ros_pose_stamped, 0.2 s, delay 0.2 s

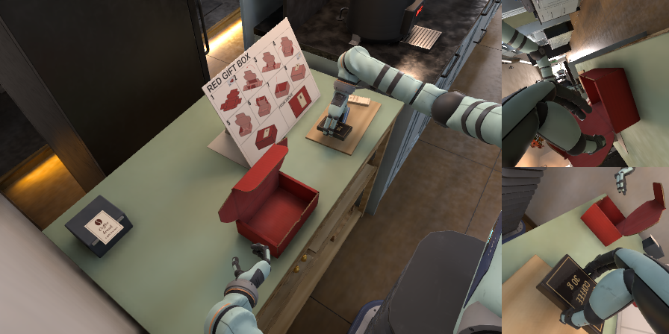R 538 -341 60, -1 -1 -100, 1 100 -1, 53, tips 13 6 105, 18 71 105, 4 72 105. L 490 177 114, 79 -38 -48, 44 90 1, 35, tips 12 -16 104, 18 -63 105, 3 -63 106. Base. Camera 237 406 853, 42 -47 -78, -80 -60 -7
right_pose: {position: {x: 0.5382, y: -0.3405, z: 0.0602}, orientation: {x: -0.007, y: -1.000, z: 0.003, w: 0.003}}
right_gripper: {position: 0.0532}
right_thumb: {thumb_x: 0.0127, thumb_y: 0.0057, thumb_z: 0.1045}
right_index: {index_x: 0.0178, index_y: 0.0711, index_z: 0.1052}
right_middle: {middle_x: 0.0038, middle_y: 0.0720, middle_z: 0.1050}
left_pose: {position: {x: 0.4904, y: 0.1769, z: 0.1135}, orientation: {x: 0.194, y: 0.839, z: -0.110, w: 0.496}}
left_gripper: {position: 0.0347}
left_thumb: {thumb_x: 0.0124, thumb_y: -0.0156, thumb_z: 0.1042}
left_index: {index_x: 0.0179, index_y: -0.0629, index_z: 0.1053}
left_middle: {middle_x: 0.0034, middle_y: -0.0629, middle_z: 0.1055}
base: {forward: 0.0000, left: 0.0000, turn_left: 0.000}

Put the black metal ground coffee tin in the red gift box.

right_pose: {position: {x: 0.5165, y: -0.2791, z: 0.0955}, orientation: {x: -0.276, y: -0.961, z: 0.002, w: 0.003}}
right_gripper: {position: 0.0383}
right_thumb: {thumb_x: 0.0137, thumb_y: 0.0199, thumb_z: 0.1042}
right_index: {index_x: 0.0175, index_y: 0.0618, index_z: 0.1051}
right_middle: {middle_x: 0.0038, middle_y: 0.0675, middle_z: 0.1043}
left_pose: {position: {x: 0.4898, y: 0.1769, z: 0.1137}, orientation: {x: 0.194, y: 0.839, z: -0.110, w: 0.496}}
left_gripper: {position: 0.0349}
left_thumb: {thumb_x: 0.0124, thumb_y: -0.0154, thumb_z: 0.1044}
left_index: {index_x: 0.0179, index_y: -0.0632, index_z: 0.1058}
left_middle: {middle_x: 0.0034, middle_y: -0.0631, middle_z: 0.1055}
